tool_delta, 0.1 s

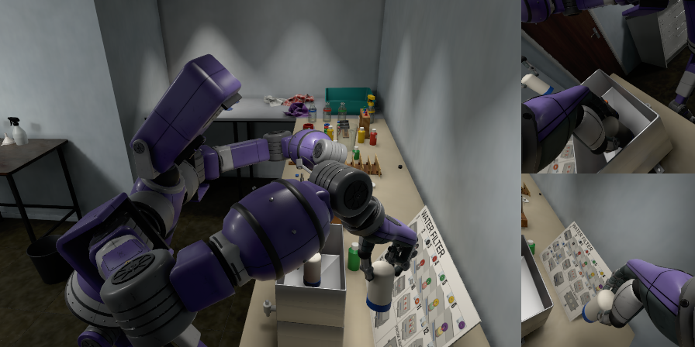R 194 439 507, 0 100 0, 94 0 34, 35, tips 15 23 124, 24 72 125, 6 72 125, -10 43 56. L 114 564 786, 0 100 0, 34 0 94, 34, tips 16 -22 124, 23 -71 125, 6 -71 125, -10 -43 56. Base. Camera 818, -2 43 90, 100 4 0

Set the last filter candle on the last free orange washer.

R500500499500500500485t503525493i498488497m500486496r500500500 L501499501500500557485t501475493i498514497m500511497r500500500 B500500500
